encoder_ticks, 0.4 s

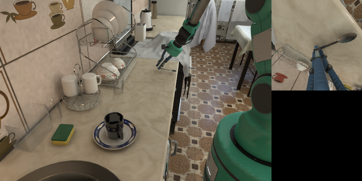R joints 68 34 19 90 57 33 -17, 462 -711 41, 53 -7 -85, -84 13 -53, 15. Torso joints 159. Camera 326 521 607, 21 -82 -53, -97 -24 0
2824,2438,2263,3073,2698,2428,1850,15,159

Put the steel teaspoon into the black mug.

2805,2370,2303,3132,2761,2515,1745,7,158
